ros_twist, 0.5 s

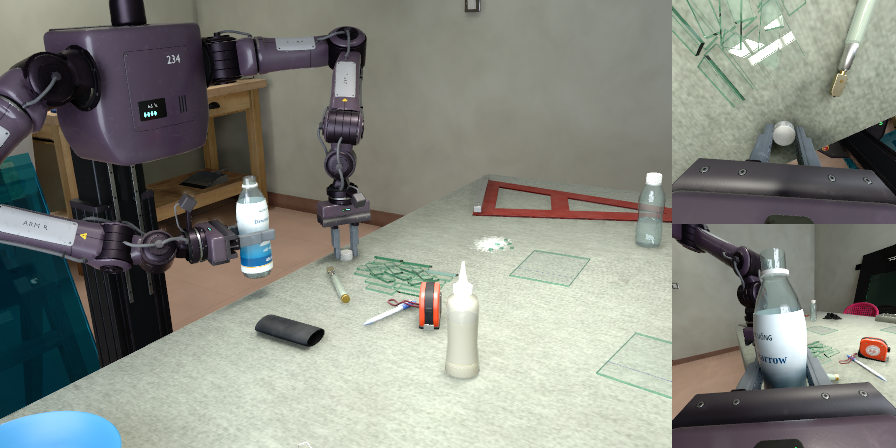R 392 0 134, 42 91 -1, 91 -42 0, 48. L 410 235 16, 0 1 -100, -56 -83 -1, 29. Camera 1279 -874 552, -60 74 -32, 79 61 -5

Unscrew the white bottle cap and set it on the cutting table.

right_twist: {linear: {x: 0.000, y: 0.000, z: 0.000}, angular: {x: 0.00, y: 0.00, z: 0.00}}
right_gripper: {position: 0.044}
left_twist: {linear: {x: 0.001, y: -0.001, z: 0.000}, angular: {x: 0.00, y: 0.00, z: 0.00}}
left_gripper: {position: 0.000}
